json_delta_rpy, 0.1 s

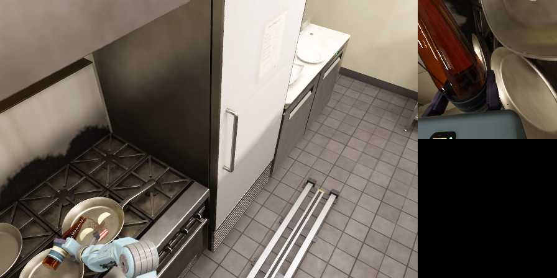R 234 612 148, -18 92 -35, 16 -33 -93, 58. Base. Camera -2 -236 1435, 59 40 -70, 57 -82 1

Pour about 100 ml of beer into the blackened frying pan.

{"arm": {"position": {"x": 0.3, "y": 0.0, "z": -0.6}, "rotation": {"roll": -0.2, "pitch": 0.7, "yaw": -0.1}, "grip": 0.67}}
